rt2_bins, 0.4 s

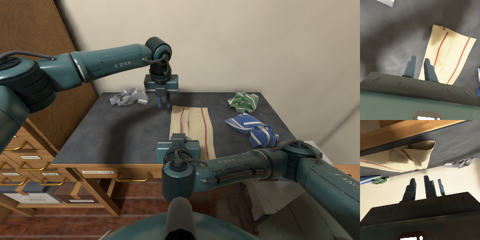R 432 4 927, 90 0 -43, 0 100 0, 22. L 581 62 954, 17 0 -98, -1 -100 0, 22. Base. Head 0 42. Camera 113 0 1291, 74 0 -67, 0 -100 0

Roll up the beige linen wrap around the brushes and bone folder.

0 129 131 123 128 94 130 106 128 128 128 128 128 128 204 128 128 128 128 128
